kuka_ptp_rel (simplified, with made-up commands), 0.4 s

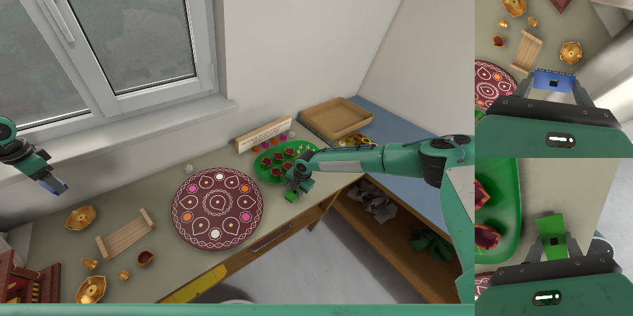R joints 79 33 -122 77 89 -51 -88, 619 -256 18, 0 1 -100, -71 -70 -1, 46. L joints 79 87 -84 105 88 -85 -9, 475 554 290, 0 0 -100, 46 89 0, 76. Torso joints 737. Base. Head 0 47. Camera 135 2 768, 68 0 -73, 0 -100 0

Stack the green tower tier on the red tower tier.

R: PTP_REL {A1 0.32, A2 0.13, A3 0.06, A4 0.37, A5 0.07, A6 -0.45, A7 0.10}
R: GRIP(35.6)
L: PTP_REL {A1 -0.05, A2 -0.03, A3 0.12, A4 -0.08, A5 0.10, A6 -0.11, A7 1.93}
L: GRIP(66.7)
